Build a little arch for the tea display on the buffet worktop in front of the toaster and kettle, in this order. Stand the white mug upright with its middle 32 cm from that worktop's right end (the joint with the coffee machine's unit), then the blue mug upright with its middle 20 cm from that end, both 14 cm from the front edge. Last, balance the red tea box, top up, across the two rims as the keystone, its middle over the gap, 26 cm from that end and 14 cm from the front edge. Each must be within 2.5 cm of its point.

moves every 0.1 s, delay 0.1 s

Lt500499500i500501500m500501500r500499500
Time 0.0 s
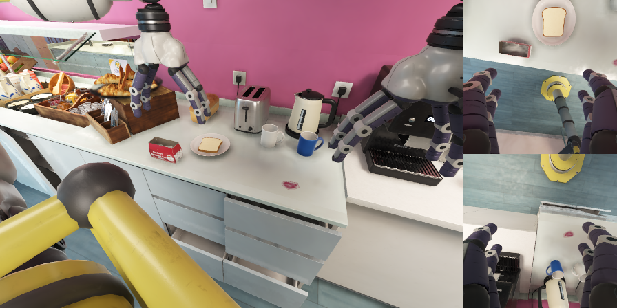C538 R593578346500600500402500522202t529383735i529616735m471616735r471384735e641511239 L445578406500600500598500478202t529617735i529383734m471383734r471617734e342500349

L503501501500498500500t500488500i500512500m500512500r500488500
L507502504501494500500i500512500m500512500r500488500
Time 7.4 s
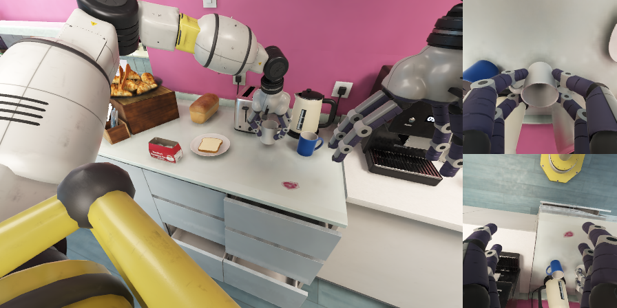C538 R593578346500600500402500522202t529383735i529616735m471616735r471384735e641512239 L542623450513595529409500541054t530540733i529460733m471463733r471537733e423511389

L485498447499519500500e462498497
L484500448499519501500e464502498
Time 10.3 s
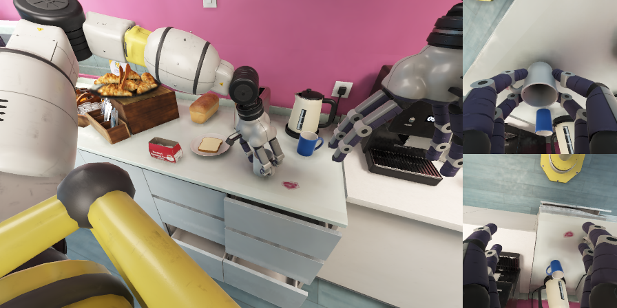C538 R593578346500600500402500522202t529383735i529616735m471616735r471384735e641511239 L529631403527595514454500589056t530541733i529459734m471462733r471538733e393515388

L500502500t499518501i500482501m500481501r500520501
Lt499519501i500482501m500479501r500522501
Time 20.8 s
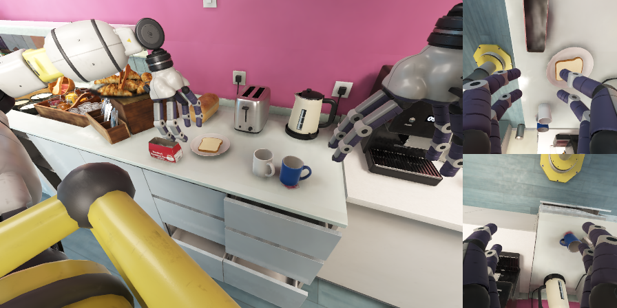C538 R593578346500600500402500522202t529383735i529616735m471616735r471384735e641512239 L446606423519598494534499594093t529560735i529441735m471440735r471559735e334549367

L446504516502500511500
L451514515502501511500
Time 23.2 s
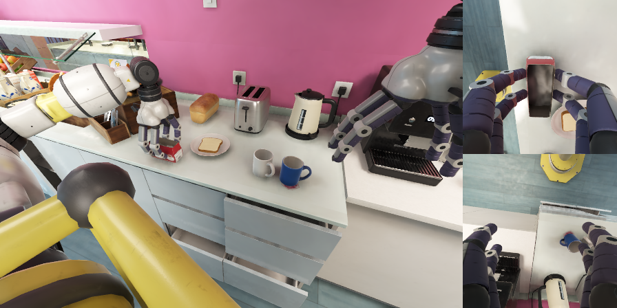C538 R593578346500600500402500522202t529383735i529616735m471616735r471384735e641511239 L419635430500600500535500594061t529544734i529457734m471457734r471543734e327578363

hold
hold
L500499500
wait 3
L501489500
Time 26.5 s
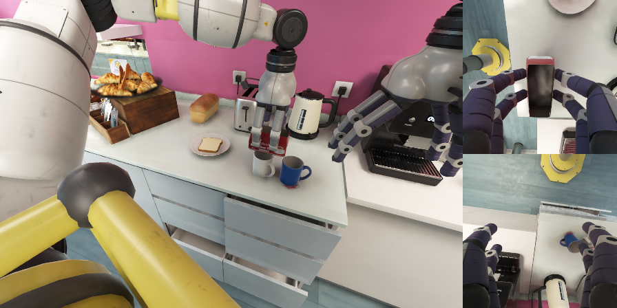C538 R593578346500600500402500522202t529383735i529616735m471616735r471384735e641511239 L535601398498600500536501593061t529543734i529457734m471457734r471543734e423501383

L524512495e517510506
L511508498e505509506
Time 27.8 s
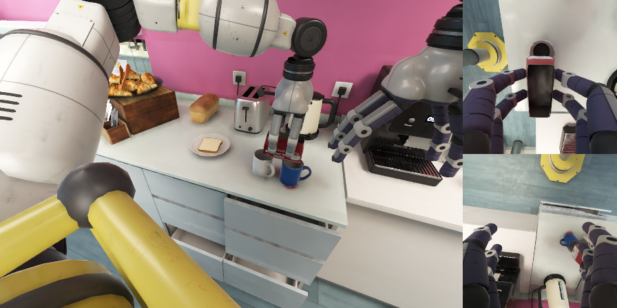C538 R593578346500600500402500522202t529383735i529616735m471616735r471384735e641512239 L544605396500600500536500593061t529543734i529457734m471457734r471543734e428504385

L500510500
L499512500
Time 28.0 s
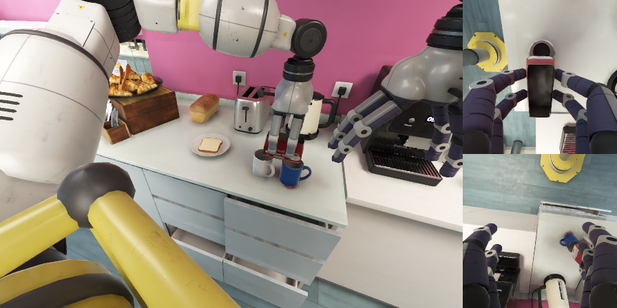C538 R593578346500600500402500522202t529383735i529616735m471616735r471384735e641512239 L544608396500600500536500593061t529543734i529457734m471457734r471543734e428504385

L500509500
L500507499
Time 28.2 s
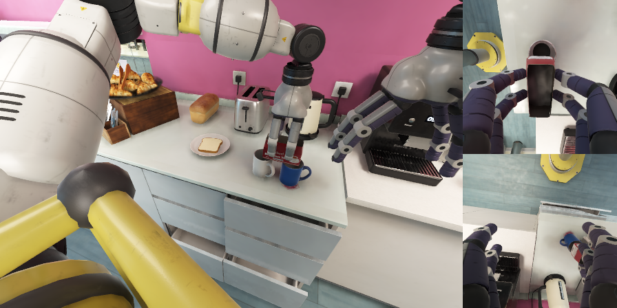C538 R593578345500600500402500522202t529383735i529616735m471616735r471384735e641512239 L544609396500600500536500593061t529543734i529457734m471457734r471543734e428505385

L500505499
L500503500
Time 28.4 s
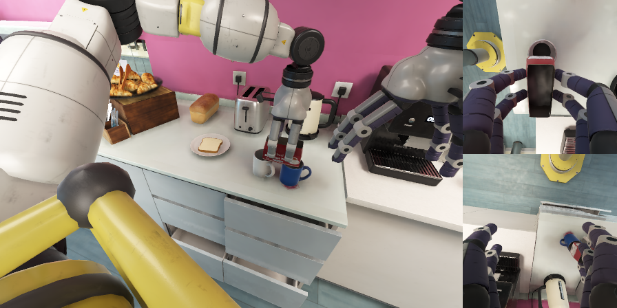C538 R593578346500600500402500522202t529383735i529616735m471616735r471384735e641512239 L544611396500600500536500593061t529543734i529457734m471457734r471543734e429505386

hold
hold
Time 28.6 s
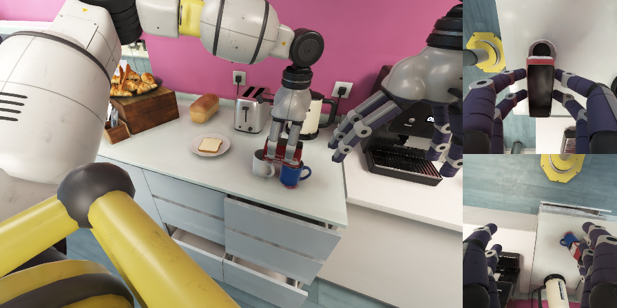C538 R593578346500600500402500522202t529383735i529616735m471616735r471384735e641512239 L544611396500600500536500593061t529543734i529457734m471457734r471543734e429505386

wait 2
L500500500t500495499i500506499m500506499r500493499
Lt500498500i500502500m500502500r500498500
Lt500501500i500499500m500499500r500501500
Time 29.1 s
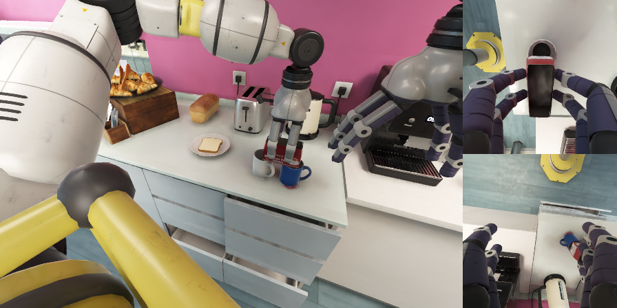C538 R593578346500600500402500522202t529383735i529616735m471616735r471384735e641512239 L544611396500600500536500593062t529544734i529456734m471456734r471544734e429505386

Lt500503500i500497500m500497500r500503500
Lt500505500i500495500m500495500r500505500
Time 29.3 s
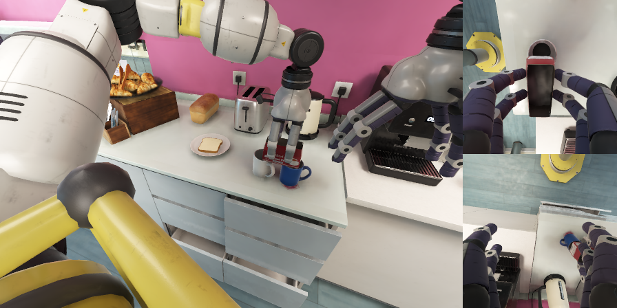C538 R593578346500600500402500522202t529383735i529616735m471616735r471384735e641512239 L544611396500600500536500593064t529545735i529455734m471455734r471545734e429505386

Lt500517500i500483500m500483500r500517500
Lt500515500i500485500m500485500r500515500
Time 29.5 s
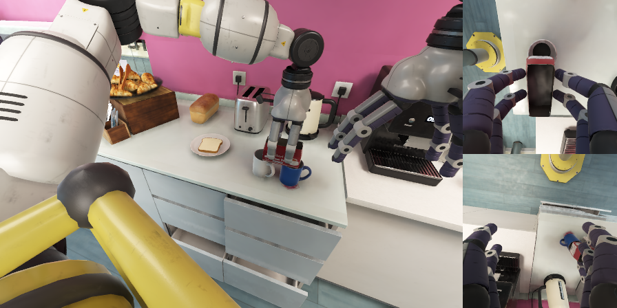C538 R593578346500600500402500522202t529383735i529616735m471616735r471384735e641512239 L544611396500600500536500593076t529551735i529449734m471449734r471550734e429505386

hold
hold
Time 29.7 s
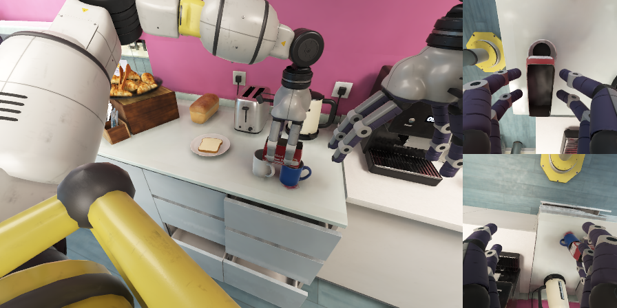C538 R593578346500600500402500522202t529383735i529616735m471616735r471384735e641512239 L544611396500600500536500593096t529561734i529440734m471440734r471560734e429505386

hold
L500499500
L500490500
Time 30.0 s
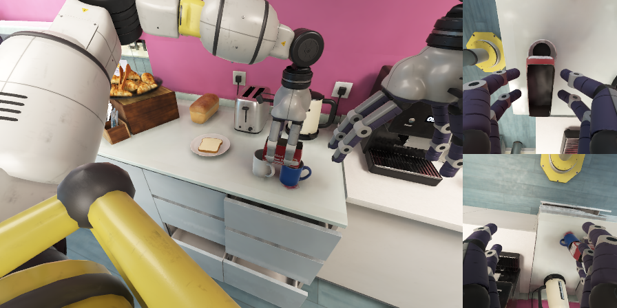C538 R593578346500600500402500522202t529383735i529616735m471616735r471384735e641512239 L544611396500600500536500593097t529561734i529439734m471439734r471561734e429505386

L500479500e498495497
L500467500e497492495
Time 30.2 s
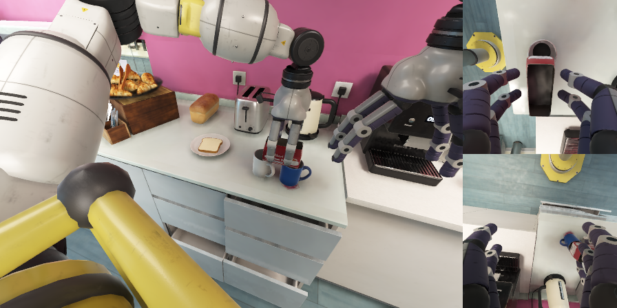C538 R593578345500600500402500522202t529383735i529616735m471616735r471384735e641512239 L544610396500600500536500593097t529561734i529439734m471439734r471561734e428505385

L499460500e496491494
L496455500e494488493
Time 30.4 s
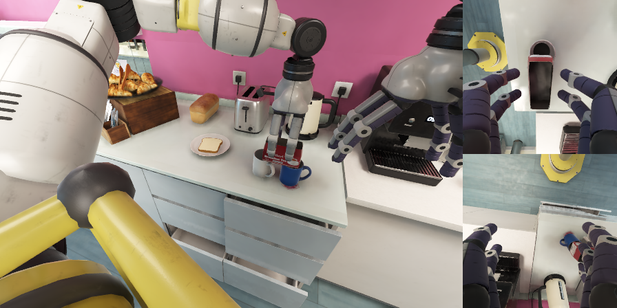C538 R593578346500600500402500522202t529383735i529616735m471616735r471384735e641512239 L544603396500600500536500593097t529562734i529439734m471439734r471561734e427503385

L491454500e491487492
L480456500e481487492
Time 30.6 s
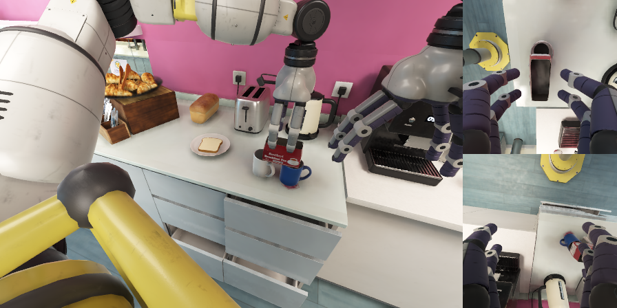C538 R593578346500600500402500522202t529383735i529616735m471616735r471384735e641512239 L543594396501600500536500593097t529562734i529439734m471439734r471561734e426501383

L470463500e473490493
L465473501e468494495
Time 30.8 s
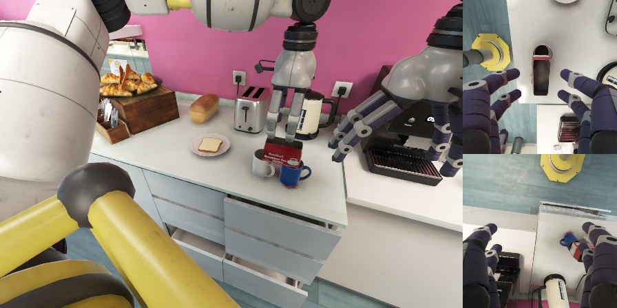C538 R593578346500600500402500522202t529383735i529616735m471616735r471384735e641512239 L540585396501600500536500593097t529562734i529439734m471439734r471561734e422498382

L465480501e469497496
L470487500e474499497
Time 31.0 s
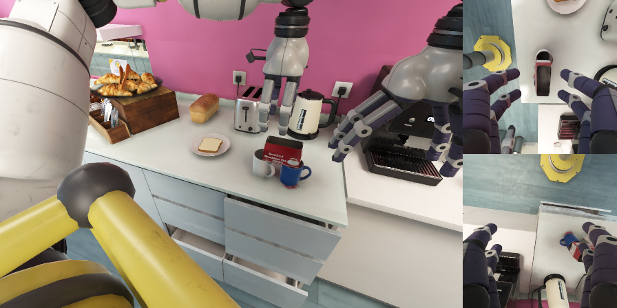C538 R593578346500600500402500522202t529383735i529616735m471616735r471384735e641512239 L533578396501600500536499593097t529562734i529439734m471439734r471561734e415496380

L475490501e480500498
L486495500
